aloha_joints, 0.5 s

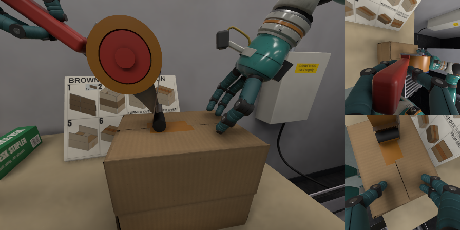R joints 71 59 -53 110 -90 72 -108, 455 -94 207, 13 43 -89, 98 -16 6, 70, tips 0 -42 144, 12 47 147, -12 45 146. L joints 97 93 -73 120 -56 52 -33, 424 176 362, 28 -61 -74, 11 -75 65, 16, tips 0 16 143, 12 -17 147, -12 -16 147. Torso joints 484. Base. Head 0 20. Camera 200 0 302, 94 0 -34, 0 -100 0
[1.693, 1.632, -1.269, 2.092, -0.972, 0.912, -0.584, 0.12, 0.000, 0.016, 0.143, 0.012, -0.017, 0.147, -0.012, -0.016, 0.147, 1.244, 1.034, -0.923, 1.926, -1.569, 1.257, -1.884, 0.56, 0.000, -0.042, 0.144, 0.012, 0.047, 0.147, -0.012, 0.045, 0.146, 0.484, 0.000, 0.000, 0.000, -0.001, 0.350]

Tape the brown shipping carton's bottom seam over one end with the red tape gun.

[1.639, 1.753, -1.250, 2.057, -0.884, 1.002, -0.760, 0.01, 0.000, -0.010, 0.131, 0.012, 0.001, 0.140, -0.012, 0.002, 0.139, 1.236, 1.031, -0.936, 1.939, -1.601, 1.248, -1.873, 0.63, 0.000, -0.048, 0.145, 0.012, 0.048, 0.147, -0.012, 0.048, 0.146, 0.483, 0.000, 0.000, 0.000, -0.001, 0.350]
